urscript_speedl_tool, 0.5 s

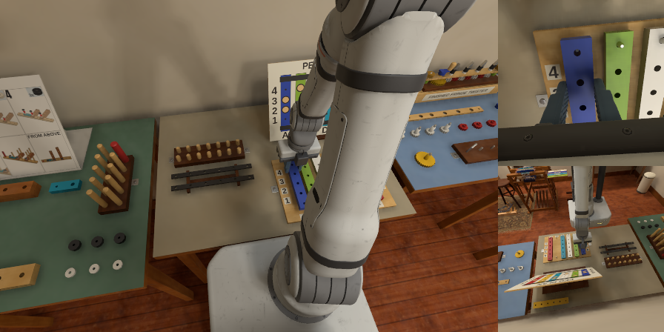R 138 636 416, 0 100 0, 99 0 16, 29. Base. Camera 675, 0 83 55, 100 0 0

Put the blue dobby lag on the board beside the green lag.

speedl(in_tool([-0.001, 0.001, 0.025, 0.00, 0.00, 0.00]), a=5)
rq_move(214)
set_base([0.000, 0.000, 0.000])
